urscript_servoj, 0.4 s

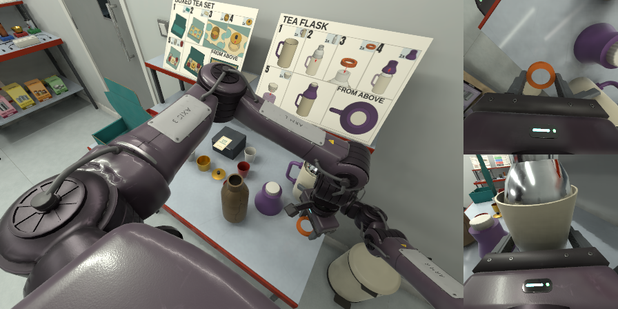R joints 61 9 -114 42 25 36 80, 621 110 92, 24 95 -20, 97 -25 0, 99. L joints 91 19 -108 96 -72 -2 128, 446 41 113, 1 0 -100, 63 78 0, 58. Torso joints 850. Base. Head 41 48. Camera 116 52 699, 50 44 -74, 66 -75 0
servoj([1.0625, 0.1650, -1.9812, 0.7375, 0.4376, 0.6265, 1.4016]) # right
rq_move(24) # right
servoj([1.5795, 0.3249, -1.8863, 1.6679, -1.2515, -0.0334, 2.2309]) # left
rq_move(122) # left
set_torso([0.850])
set_base([0.000, 0.000, 0.0000])
set_head([0.7166, 0.8373])

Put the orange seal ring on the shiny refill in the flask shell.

servoj([1.0660, 0.1542, -2.0106, 0.7205, 0.4636, 0.6217, 1.4349]) # right
rq_move(47) # right
servoj([1.9143, 0.3141, -1.9814, 1.6761, -1.2373, 0.2864, 1.9299]) # left
rq_move(135) # left
set_base([0.000, 0.000, 0.0002])
